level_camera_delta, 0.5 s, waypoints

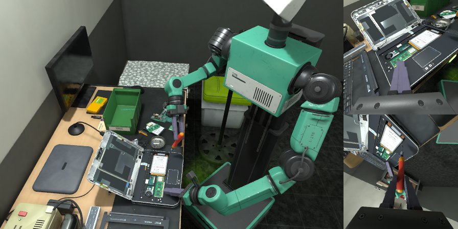R 40 807 727, 9 65 -76, 88 31 36, 20. L -9 919 535, -73 54 41, 57 17 80, 0. Camera 963, 1 68 73, 100 -1 0

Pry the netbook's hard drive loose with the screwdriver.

R494508499500500500481 L503516499497500496501
